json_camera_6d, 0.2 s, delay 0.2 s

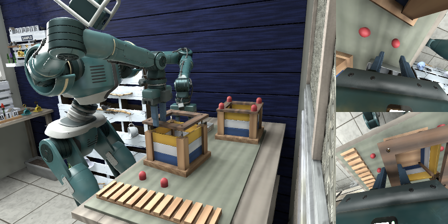R -30 33 866, 6 96 27, 58 -25 77, 31. L 77 82 1136, 6 96 27, -93 -4 37, 43. Base. Camera 451, -6 -96 -27
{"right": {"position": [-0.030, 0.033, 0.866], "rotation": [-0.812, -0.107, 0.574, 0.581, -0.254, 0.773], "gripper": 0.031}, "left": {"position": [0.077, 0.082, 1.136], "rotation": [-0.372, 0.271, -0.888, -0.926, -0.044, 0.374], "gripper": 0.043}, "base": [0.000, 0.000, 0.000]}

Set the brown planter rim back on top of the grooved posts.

{"right": {"position": [-0.029, 0.043, 0.869], "rotation": [-0.811, -0.106, 0.575, 0.581, -0.257, 0.772], "gripper": 0.022}, "left": {"position": [0.077, 0.082, 1.136], "rotation": [-0.372, 0.271, -0.888, -0.926, -0.044, 0.374], "gripper": 0.043}, "base": [0.000, 0.000, 0.000]}
